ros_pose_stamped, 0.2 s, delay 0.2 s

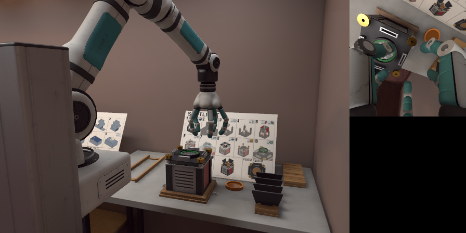R 577 -197 1033, 0 0 -100, -50 -87 0, 81, tips 0 -49 147, 46 -15 147, 29 40 146, -28 39 147, -46 -15 146. Base. Camera -399 -443 1262, 92 36 -17, 36 -93 -1
pose: {position: {x: 0.5775, y: -0.1973, z: 1.0332}, orientation: {x: 0.966, y: -0.257, z: 0.000, w: 0.001}}
gripper: {position: 0.0813}
thumb: {thumb_x: 0.0000, thumb_y: -0.0488, thumb_z: 0.1465}
index: {index_x: 0.0459, index_y: -0.0151, index_z: 0.1469}
middle: {middle_x: 0.0288, middle_y: 0.0397, middle_z: 0.1464}
ring: {ring_x: -0.0283, ring_y: 0.0388, ring_z: 0.1471}
little: {little_x: -0.0460, little_y: -0.0149, little_z: 0.1464}
base: {forward: 0.0000, left: 0.0000, turn_left: 0.000}

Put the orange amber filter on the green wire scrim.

pose: {position: {x: 0.6181, y: -0.2781, z: 0.9743}, orientation: {x: 0.966, y: -0.257, z: 0.000, w: 0.002}}
gripper: {position: 0.0818}
thumb: {thumb_x: 0.0000, thumb_y: -0.0490, thumb_z: 0.1465}
index: {index_x: 0.0463, index_y: -0.0151, index_z: 0.1470}
middle: {middle_x: 0.0291, middle_y: 0.0400, middle_z: 0.1465}
ring: {ring_x: -0.0284, ring_y: 0.0391, ring_z: 0.1471}
little: {little_x: -0.0463, little_y: -0.0149, little_z: 0.1465}
base: {forward: -0.0001, left: 0.0002, turn_left: 0.000}
